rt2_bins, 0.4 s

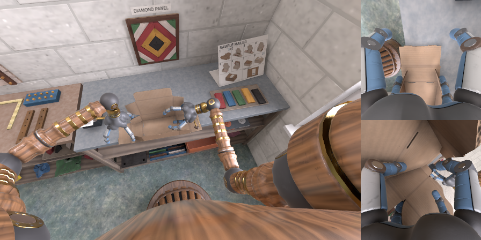R 588 -60 890, 15 89 -43, 7 43 90, 106, tips 0 -62 178, 63 0 179, 0 64 179, -63 1 179. L 578 257 880, 2 16 -99, 74 66 12, 185, tips 0 102 179, 102 0 179, 1 -103 180, -101 1 179. Base. Camera 96 -12 1694, 49 -11 -86, -22 -97 0

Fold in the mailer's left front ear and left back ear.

0 128 128 128 128 128 128 79 128 128 128 128 128 128 128 128 128 127 128 129 128 120 126 124 129 129 41 128 120 127 118 128 127 128 136 128 137 129 128 128 128 128
